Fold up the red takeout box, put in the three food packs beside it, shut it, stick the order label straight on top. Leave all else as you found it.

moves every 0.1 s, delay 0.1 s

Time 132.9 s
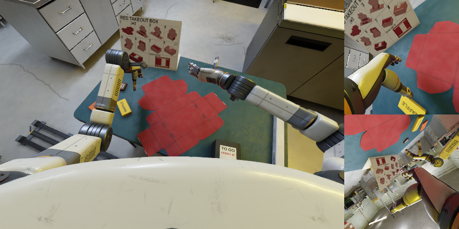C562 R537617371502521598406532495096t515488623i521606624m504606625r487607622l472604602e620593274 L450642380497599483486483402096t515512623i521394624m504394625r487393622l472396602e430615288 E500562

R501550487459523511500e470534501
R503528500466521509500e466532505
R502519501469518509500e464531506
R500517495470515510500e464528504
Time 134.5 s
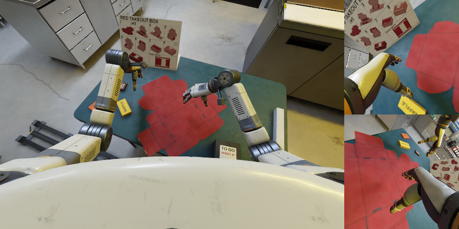C562 R531647347500600501402500519096t515488623i521606624m504606625r487607622l472604602e585620273 L450642380497599483486483402096t515512623i521394624m504394625r487393622l472396602e430615288 E500562

hold
hold
R488511492500495500500t500505501i500495501m500495500r500495500l500497502 L500504503498499500500t500491501i500509501m500509500r500510500l500507504
R475522485500491500500 L500508506496498500500t500489501i500512501m500512500r500512500l500509505e498494508
R466532479500488500500i500494501m500495500r500495500l500497502 L500510508495497500500t500487501i500514501m500512500r500512500l500509504e497491512
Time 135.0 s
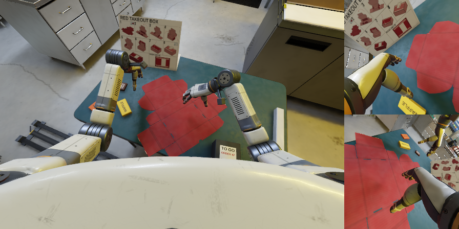C562 R530648347500600500402500518096t515489623i521604625m504605625r488606622l472604602e584620273 L450643380497598482486482403096t515510624i521396625m504395625r488395622l472397603e430615288 E500562

R468533481501488500500t500503501i500499500m500499500r500496500l500497502 L499510508496497501500t500488500i500511500m500512500r500512500l501510504e495490511
R475539485501491500500t500509502i500496501m500498500 L499510508496497501500t500488500i500512500m500512500r500512500l501508503e497490511
R484541490500495500500t500501500i500501500m500499500 L499510508496497500500t500488500i500511500m500512500r500512500l500517502e498490512
R493534495500498500500t500508501i500496501m500498500 L500510509496497500500t500488500i500511500m500512500r500512500l500513501e500490512
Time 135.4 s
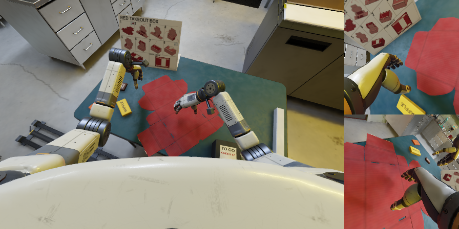C562 R518663339500600501400500503087t515497625i521598626m504601625r488599622l472599605e578624270 L450647383498597476491476403063t515492624i521416626m504414625r488414622l473411609e429610294 E500562

R497522498t500514501i500492501m500496500 L499510509496497500500t500489500i500512500m500512500r500512500l500509499e501489512
R500515500t500520501i500489501m500494500 L499511508495497500500t500490500i500505500m500511500r500510500l500506499e503489512
R500513500t500493499i500503499m500499500 L499510508495497500500t500493500i500506500m500505500r500505500l500503500
R500508500m500502500 L500510508496497501500t500498500m500503500r500503500l500504500
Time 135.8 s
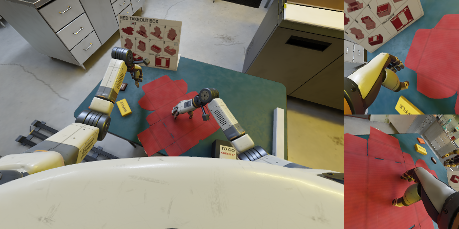C562 R517671338500600501400500502069t516509626i521590627m504596625r488599622l472599605e576625269 L450651386499595469495469405037t515479624i521427626m504428625r488428622l473425609e430606299 E500562

Rt499483497i500510498 L500510509496497501500t500501500i500502500
Rt500485497i500503499 Lt500494499i500505499m500503499
Rt500491498i500501500 Lt500499500i500501500m500501500
L500501501t500493499i500504499m500502500
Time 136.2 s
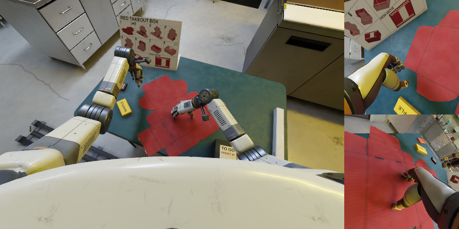C562 R516671338499600501400499501089t515494624i521599625m505598624r488599622l472599605e576625269 L450654388499594465498465406033t515478624i521430626m504430625r488429622l473427609e432603302 E500562

Rt500497499 Lt500501500i500498500m500499500
Rt500499499m499501502
R502507500t500501500 L501502501m500499500
R502508500t500502500 L501505500
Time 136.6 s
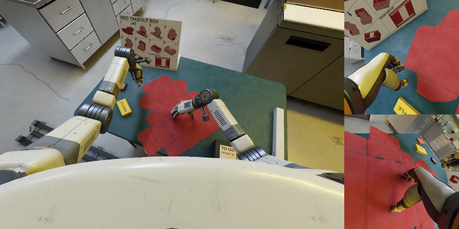C562 R516671339498600501400498501093t515490623i521599626m505598624r488599622l472599605e576625269 L450654389499594465498465406029t515475624i521431625m504430625r488429622l473428609e432603302 E500562

R497509498499502498500t500504501m498501502 L500508500
R488509496499505498500t500504501 L500509501
R479509493498508497500t500505502 L500509501
R474509492498510497500t501506502m498506502 L500509501
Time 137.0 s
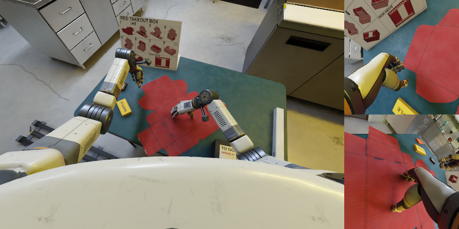C562 R515671339497600502400497504090t514491623i521599626m505594625r488599622l472599605e575625268 L450656389499594466498466406031t515476624i521430625m504430625r488429622l473428609e432604302 E500562

R472509491498511497500m499512502e491504493 L499510500
R473509491498512498500t502506501m499515501e497502495 L499509501
R474510490498514497500m500517501e499501496 L500509500
R475510490498516498500m500517501e497503494 L500509501
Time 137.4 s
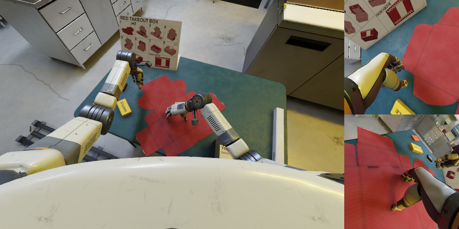C562 R505671336498600502402498518085t514494624i521599626m503590625r488599622l472599605e573627265 L450659388499594465498465406031t515476624i521430625m504430625r488429622l473428609e433604302 E500562

R477510487498517498500t503504501m501515500e498504490 L500510500
R481510482498517498500t504503501e498505484 L499510500
R486510476498515498500t505503501m501512500 L500508500
R491510472498512499500t507503501m501507500
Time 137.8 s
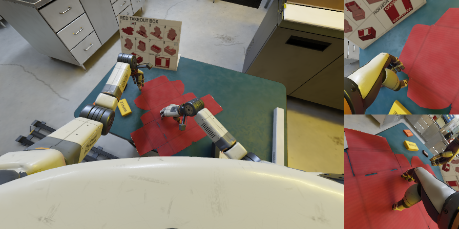C562 R497671331499600502408498540090t511496624i521599626m503604625r488599622l472599605e572628260 L450663388499594465498465406031t515476624i521430625m504430625r488429622l473428609e434605301 E500562

R495509475498508499500t506506501i500498500m501499500
Rt506514502i500493501m501491500
R500509492498502500500t506524502i500488502m501486501
Rt506526502i500487502m501486502
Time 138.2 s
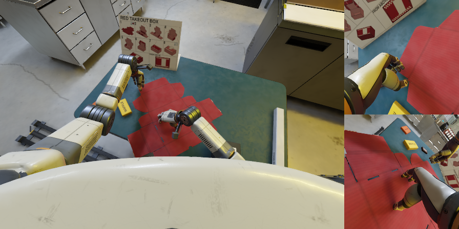C562 R495671325500600502412499548092t509497624i521598625m503609624r488599622l472599605e571630254 L450663388499594465498465406031t515476624i521430625m504430625r488429622l473428609e434605301 E500562

Rt506522501i500489501
Rt505514501i500494501m500495501
Rt505507501i500498500
Rt504501501i500502500m500498500 L499502503
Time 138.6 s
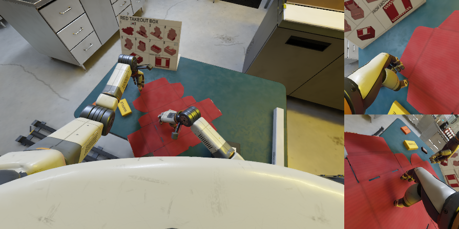C562 R494671325500600501413500548073t511507626i521590627m504599626r488599622l472599605e571630254 L450663388499594466498466406031t515476624i521430625m504430625r488429622l473428609e434605301 E500562

Rt504498500i500504499 L499502503
Rt504496500i500505500m500500499
Rt504494499i501506499
R503511498t504494499i500504499m500502500
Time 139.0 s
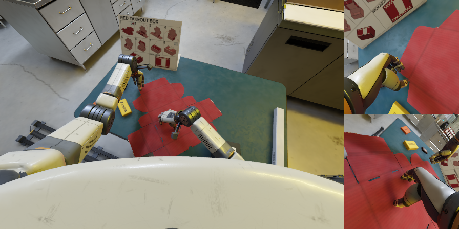C562 R494671325500600501413500548075t511505626i521594627m504597625r488599622l472599605e571630255 L450664388499594465498465406031t515476624i521430625m504430625r488429622l473428609e434604302 E500562

Rt504493499
Rt504493500i500503500m500501501 L501501499
L504504487503500500500
Rt504492500m500501500 L507506472506501500500
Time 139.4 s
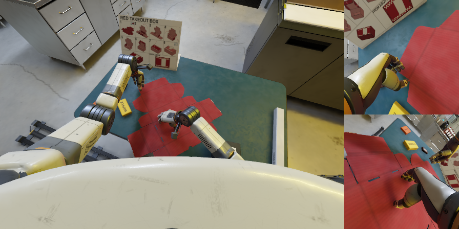C562 R494671325500600501412500548078t511504625i521597626m504597625r488599622l472599605e571630254 L450663388499594466498466406031t515476624i521430625m504430625r488429622l473428609e434604301 E500562

L510508461508502500500e476534455
L511507462507502499500e475526458
L508511474
L504514489
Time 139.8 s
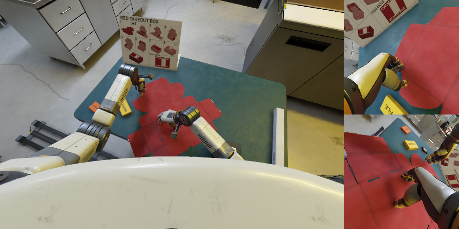C562 R494671325500600501412500548080t512502625i521597626m504597625r488599622l472599605e571630255 L453666377499597474496474403031t515476624i521430625m504430625r488429622l473428609e427615287 E500562

Ri500500499 L501515499500500500500
R503510499499501500500 L500515503
R499510502500504500500e501500501 L502510509
R494510506500507500500e500499506 L504507516
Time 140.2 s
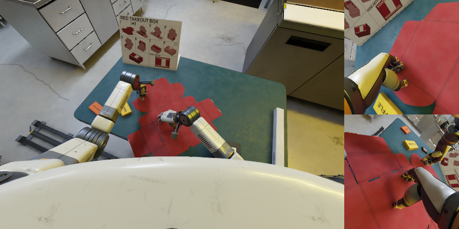C562 R494671325500600501413500549082t512500625i521597625m504597624r488599622l472599605e571630254 L454670374499597476496476403030t515476624i521432625m504430625r488429622l473428609e426617284 E500562

R490510509499510500500e499499510 L506506522
R488509511499511500500e495499511 L508505526i500493502m500496501
R486509511499512500500e493499511 L509505525i501491502m500495502
R486509509498513499500e490500508 L510505521
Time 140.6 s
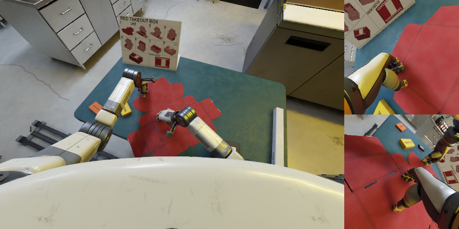C562 R490672328499600502419498559087t512492624i521597625m505592624r488599622l472599605e569629259 L456671382499597476496476403027t515476624i521436624m504433624r488429622l473428609e431612293 E500562

R486509505498513499500e486502501 L512506516i501489502m499495502
R487509500498513499500e483504494 L513506510i501489502m499495502
R490509495498511499500e486503490 L513506504i500489502m500495502
R492509491498509499500e492502491 L512507498i501489502m500495502
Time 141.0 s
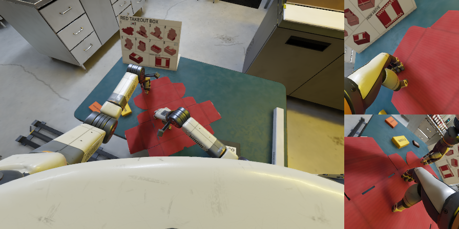C562 R485672330499600502428498569088t511492623i521597625m504592624r488599622l472599605e566630259 L460670387499597476496476403029t515476624i521433624m504431624r488429622l473428609e435609297 E500562

R494509489498507499500e497502492 L510507494i500489502
R495509487498506500500e500502493 L509508491i501490502m500496502
R495509485498505500500 L508508489
R496509485498504500500 L508509488m501498501
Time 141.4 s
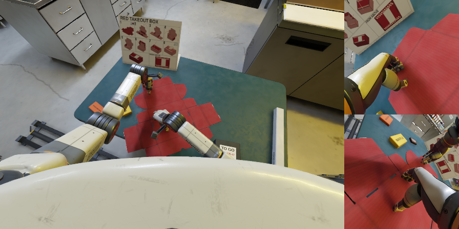C562 R483672327500600502435498576089t508494624i521597625m502597624r488599622l472599605e564630257 L463670386499597477496477403033t515476624i520428625m503428626r488429622l473428609e436610296 E500562

R498509489498503500500 L505509490i502495501m501500500
hold
R500509497 Li501498501m500502500
Li501499501m500503499
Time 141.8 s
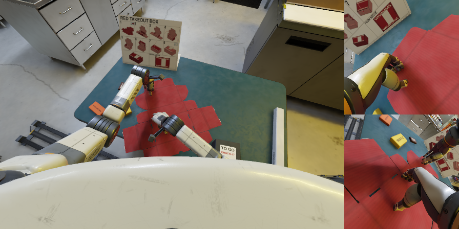C562 R482671324500600502438499579089t508495624i521597625m503600624r488599622l472599605e563631254 L465669384499598478496478403035t515476624i521425626m504427626r488429622l473428609e436612294 E500562

Li501500501
R496509499498502500500 L500510499i501500500
R488509501498506500500 L501510503i501501500
R481509502498509500500 L501510505i501501500
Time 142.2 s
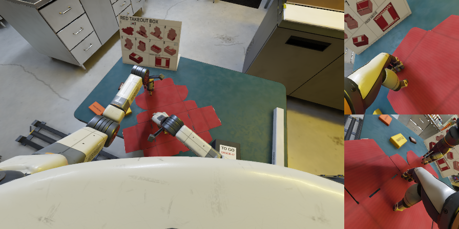C562 R482672324500600502439499579089t509494624i521597625m502598624r488599622l472599605e562631254 L465669384499597478496478403033t515476624i521427626m504429625r488429622l473428609e436612294 E500562

R476509502498511500500 L503509505i501500500
R478509499498510500500e475500496 L504508501
R482509494498510500500e484499498 L507508495
R487509488498509500500e492500497 L510507489m499500500
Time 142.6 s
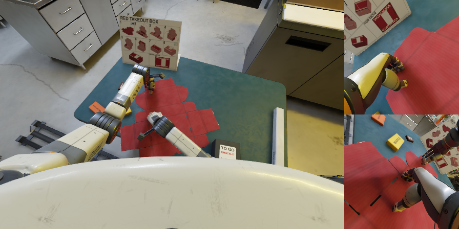C562 R473672324500600502451498587089t510492623i521597625m502594624r488599622l472599605e552631252 L467670386499597477496477403030t515476624i521432625m504430625r488429622l473428609e438611296 E500562

R490509484498509500500e495500495 L511507484i501495501
R493509481498508500500e499501495 L511507481
R494509480498507500500e500501494 L510508480
R495509483499506500500e500501492 L509508483
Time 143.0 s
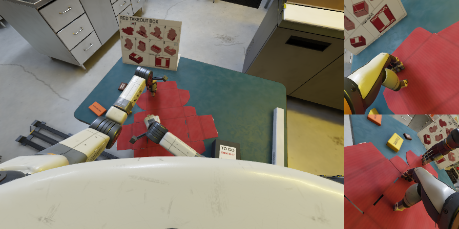C562 R471672319500600501460499591089t509495624i521597625m502600624r488599622l472599605e550631251 L470670381499597477496477403031t515476624i521430625m504430625r488429622l473428609e438613293 E500562

L505508489
hold
hold
R500508497t507501501 L501497497i500498501
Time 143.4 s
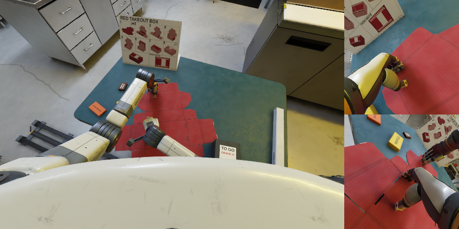C562 R470672316500600501463499593089t508496624i521597625m503601624r488599622l472599605e550631250 L472670378499597477496477403031t515476624i521429625m503430625r488429622l473428609e438615290 E500562

R500507497 L498488497
L485486502496501500500i500499501
L468490507496500500500i500502500
Rt506502501i500500501 L457496509494500500500i500503499
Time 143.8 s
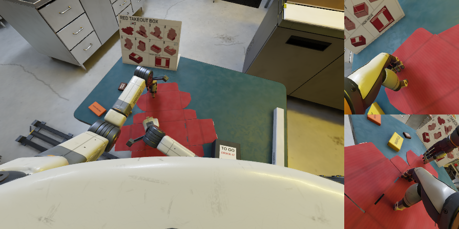C562 R469671316500600501463499593088t509496624i521597625m503602624r488599622l472599605e550631250 L467666378499596473495473404032t515476624i521427626m503430625r488429622l473428609e435614291 E500562

R500507497t506503501i500499501m501496501 L456498509494500500500
Rt506504501 L457498510494500501500
Rt506508501i500496500m501495501 L459499509495500501500
Rt506512502i500494501m501493501 L472505505
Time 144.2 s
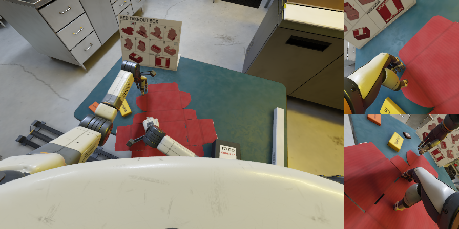C562 R470671316500600501463499593088t509496624i521597626m503602624r488599622l472599605e550631250 L451665381498594466496466406031t515476624i521430625m503430625r488429622l473428609e429610295 E500562

Rt506511502i500495501 L488512500
Rt506508502i500497501m501494501 L499516498
Rt506505501i500499500m501495501 L502516497
Rt506503501i501500500m501497501 L503511494
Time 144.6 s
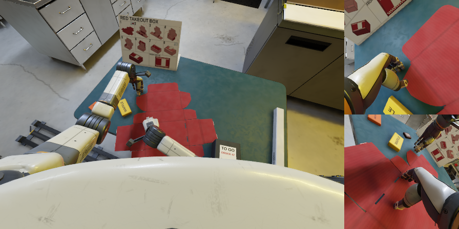C562 R470671316500600501463499593083t509499625i520595626m503599625r488599622l472599605e550631250 L448669381498594466496465406031t515476624i521430625m503430625r488429622l473428609e428609295 E500562

Rt506501501i501501500m501498501 L504506491
Rt505500501 L505503488
Rt505499500i500502499 L505502487
Rt504500500 L503497491
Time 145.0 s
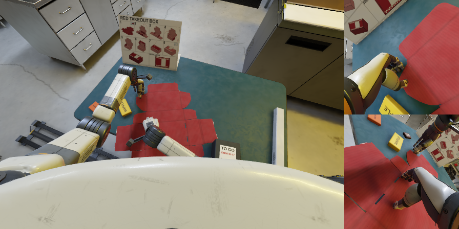C562 R470671316500600501463499593084t511498625i521596626m503599625r488599622l472599605e550631250 L450670377498594467496467406032t515476624i521428625m503430625r488429622l473428609e428612291 E500562

Rt504503501i500499500 L503494494i500501500
Rt504503501i500499501 L502494497i500505500
Rt504502500 L502496498i500507499
Rt504501500i500501500 Li501509499
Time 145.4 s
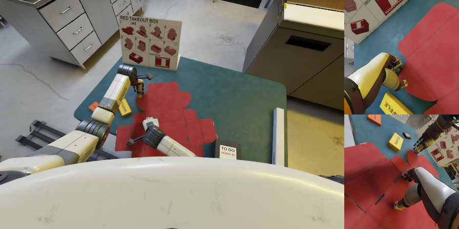C562 R470671315500600501463499593085t511497625i521596626m503599625r488599622l472599605e550631249 L450668376498594466496466406034t515476624i520424626m503430625r488429622l473428609e428613290 E500562

Li501510498
Li501511498
Rt504500501 L501500499498500495500i501512498
L499498499495500488500i501512498
L498496499493500482500i501513498
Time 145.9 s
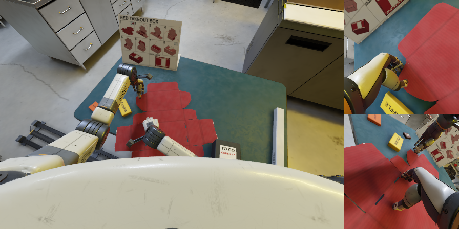C562 R469671315500600502463498593086t511497624i521597626m504598625r488599622l472599605e550631249 L450668376499594466496466406033t515476624i520425626m503430625r488429622l473428609e427613290 E500562

Rt504500500i500501499 L497495499492500480500
L497495499492500479500i502513497
L498495499492500479500i502514497
Rm500501500 L499497498493498480500
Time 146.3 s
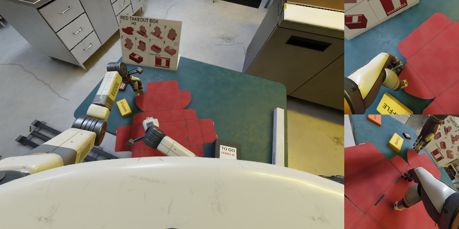C562 R470671315500600502463498593087t511496624i521597625m504597625r488599622l472599605e550631249 L448665377524587458487460409032t515476624i521428626m503430625r488429622l473428609e425609294 E500562

L500499496494494482500i501513497
L501501494495491483500
L502502494495490485500i500512498
L502503494495489485500
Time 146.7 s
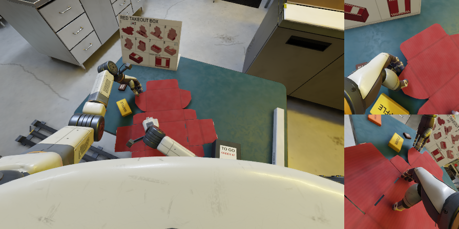C562 R470671315500600501463499593087t511495624i521598625m504597624r488599622l472599605e550631249 L448664377544578456486458410031t515476624i522431625m503430625r488429622l473428609e425608295 E500562

L502504494494489485500
L501504494496487488500i500502499
L500501498497484493500i500492501
L501501497498481497500i499490502
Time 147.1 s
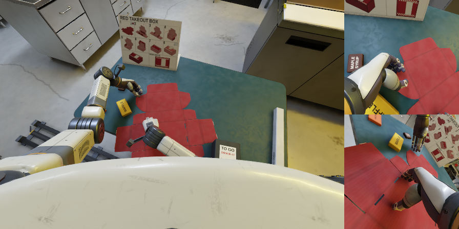C562 R469671315500600501463499593087t512496624i521598625m504598624r488599622l472599605e550631250 L449664375564566460491455411026t515476624i522441623m503430625r488429622l473428609e424610292 E500562

L502500497498480498500
L502500496499480499500i500496501
L502500497499480499500
L502501497499480499500i500499500e502515474
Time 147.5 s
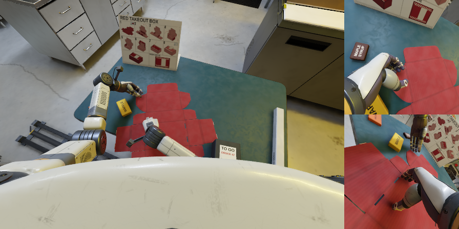C562 R469671315500600501463499593087t512496624i521598625m504598624r488599622l472599605e550631250 L450664374574563477513453413031t515476624i521431625m503430625r488429622l473428609e425618282 E500562

L502501497498480499500e497512475
L502500497499482500500
L501497499500484501500
L502496501502487502500e501506485
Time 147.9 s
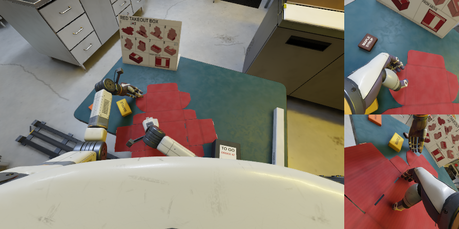C562 R469671315500600501463499593087t512496624i521598625m504598624r488599622l472599605e550631250 L451664374578563495534451419031t515476624i521430625m503430625r488429622l473428609e426623273 E500562

L501496502502488502500e495503488
L501493500503488504500e495504486
L502486497504485507500e501507482
L503484496504487507500e503507483
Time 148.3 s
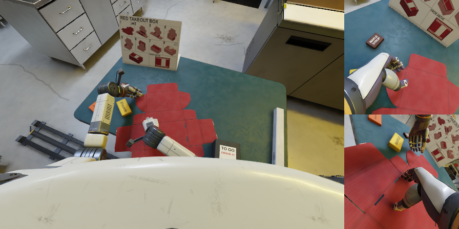C562 R469671315500600501463499593087t512496624i521598625m504598624r488599622l472599605e550631249 L451661374574566512551456426031t515476624i521430625m503430625r488429622l473428609e426626266 E500562

L503489498503492504500e501504490
hold
hold
L499501501500500500500
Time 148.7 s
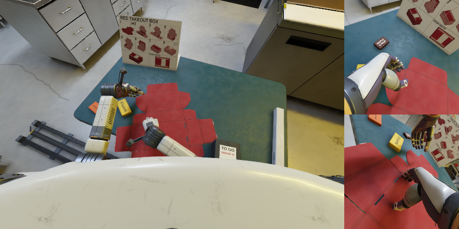C562 R469671315500600501463499593087t512496624i521598625m504598624r488599622l472599605e550631250 L452657374569569522560461430031t515476624i521430625m503430625r488429622l473428609e426626264 E500562

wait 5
L500500500
hold
hold
hold
R502510499 L499502503499506504500
R502513499 L498503505498512508500
